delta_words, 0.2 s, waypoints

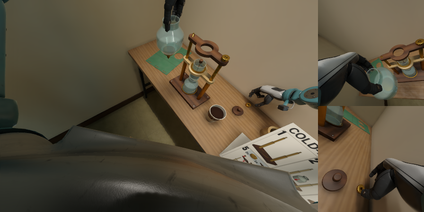R 540 526 294, -1 100 0, -18 0 98, 29, tips 15 16 124, 15 77 126, 6 43 74. L 43 187 396, 0 100 0, -48 0 -88, 49, tips 16 -12 125, 21 -76 126, 4 -76 125. Base. Camera 1349, 0 90 44, 100 0 0

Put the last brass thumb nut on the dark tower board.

R right 7 down 4 near 5 ccw 1 tipright 1t501500500i500500500m500500500 L up 1 ccw 1 close 14t499480497i498512498m501507498 B500500500
